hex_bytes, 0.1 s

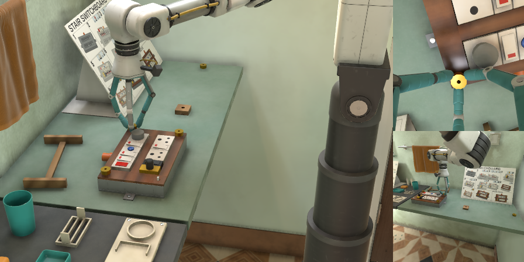R -170 723 1311, 0 100 0, -84 0 -54, 17, tips 0 -14 199, 13 8 199, -14 8 199. Base. Camera 779, 0 49 87, 100 1 0

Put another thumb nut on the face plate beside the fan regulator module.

800800800800800800FCC80080D7F37E87F17F48157EE7EF800800800
